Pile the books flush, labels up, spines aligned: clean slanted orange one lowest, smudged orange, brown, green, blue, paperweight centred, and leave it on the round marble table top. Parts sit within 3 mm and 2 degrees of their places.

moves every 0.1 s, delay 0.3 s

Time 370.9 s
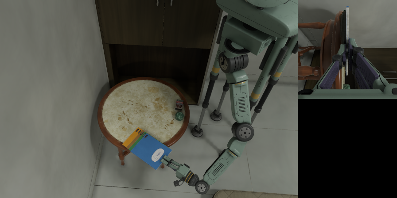C553 R525853406421500561500400500004e622797421

R501500501500500500515
hold
R500500500
hold
hold
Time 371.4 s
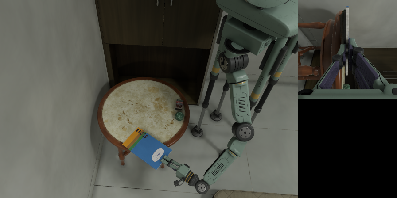C553 R525853406420500561500400500006e622797421

hold
R506500496498502499509
R517500488495504497500
R522500485489509494517
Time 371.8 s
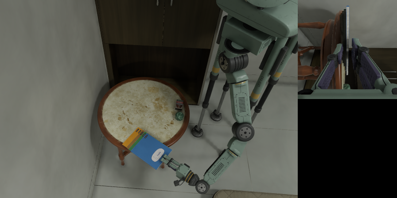C553 R525853406421500561500400500019e622797421

R519500489482516489500
R512499495477521486524
R510499496476522485500
R510500497476521486527
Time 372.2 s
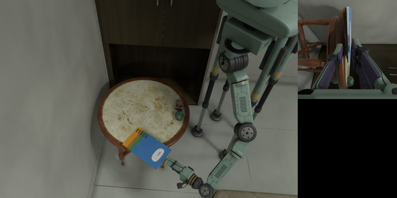C553 R532853402427512567494401511019e623793418

R509500497475521487500
R508500497475522489519
R506500497475522491500
R505500498475523493509
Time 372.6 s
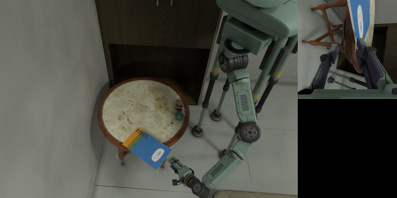C553 R536853401455549575484413547045e621777406

R503500499476524495500
R501501501477524498514
R499502501478526500500
R497502502478527502515
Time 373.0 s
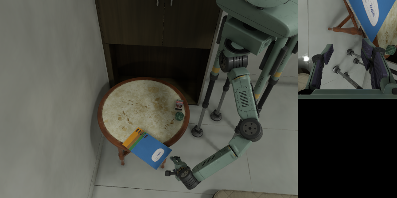C553 R538853400485577561495437578066e616760399

R495503503479527504500
R494503504479527506514
R493503504480528507500
R490503505481527506512
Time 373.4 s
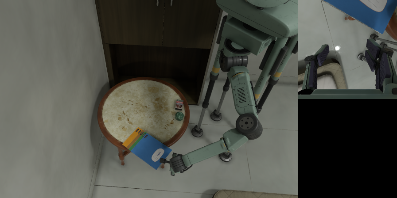C553 R538854400502593536527465590084e610747396

R487504508484523505500
R488503508489516504500
R494502505494507502500
hold
